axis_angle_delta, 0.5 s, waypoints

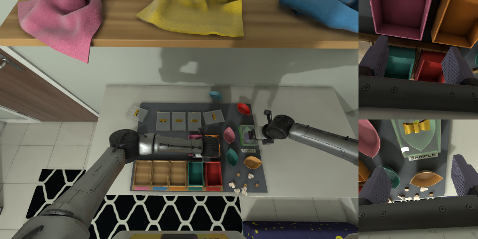R 387 -394 132, 0 0 -100, 0 -100 0, 94. L 314 -123 88, 0 0 -100, -1 -100 0, 84. Base. Head 0 69. Camera 216 0 822, 36 0 -93, 0 -100 0

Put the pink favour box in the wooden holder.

right position: 0.0 0.0 0.0
left position: 5.5 3.2 -2.2; rotation: 0.11 -0.16 0.98 0.5
base: 0.0 0.0 0.0
head: 0.1 0.0
